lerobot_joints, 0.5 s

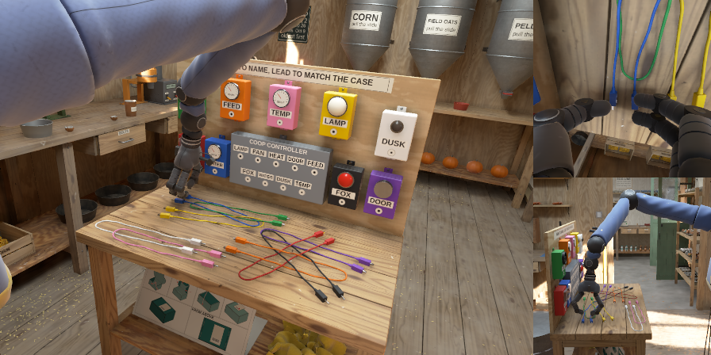R joints 107 10 -126 95 -44 11 -18, 789 103 38, 6 20 -98, -97 -23 -11, 32, tips 0 -28 159, 15 26 160, -15 26 160. Torso joints 720. Base. Camera -8 -684 542, 80 48 -37, 54 -84 8
{"j1.pos": 106.8, "j2.pos": 9.8, "j3.pos": -126.5, "j4.pos": 94.8, "j5.pos": -43.6, "j6.pos": 10.8, "j7.pos": -17.6, "grip.pos": 21, "thumb_x.pos": 0.0, "thumb_y.pos": -28.0, "thumb_z.pos": 158.5, "index_x.pos": 15.2, "index_y.pos": 26.2, "index_z.pos": 160.1, "middle_x.pos": -15.2, "middle_y.pos": 26.2, "middle_z.pos": 160.1, "t1.pos": 719.5, "forward.pos": 0.0, "left.pos": 0.0, "turn_left.pos": 0.0}

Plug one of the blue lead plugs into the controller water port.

{"j1.pos": 105.3, "j2.pos": -3.8, "j3.pos": -125.2, "j4.pos": 85.1, "j5.pos": -66.2, "j6.pos": 8.6, "j7.pos": -3.4, "grip.pos": 22, "thumb_x.pos": 0.0, "thumb_y.pos": -28.7, "thumb_z.pos": 158.5, "index_x.pos": 15.2, "index_y.pos": 27.2, "index_z.pos": 160.1, "middle_x.pos": -15.2, "middle_y.pos": 27.2, "middle_z.pos": 160.1, "t1.pos": 720.0, "forward.pos": 0.0, "left.pos": -0.1, "turn_left.pos": -0.1}
